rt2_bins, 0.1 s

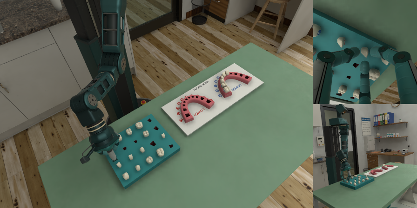R 330 -449 60, 0 0 -100, -91 42 0, 23, tips 0 -20 152, 17 10 152, -17 10 152. Base. Camera 702 -605 776, -39 48 -78, 83 56 -7

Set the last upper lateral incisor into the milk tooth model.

0 127 129 123 128 128 128 214 128 128 128 128 128 128 128 128 128 128 128 128
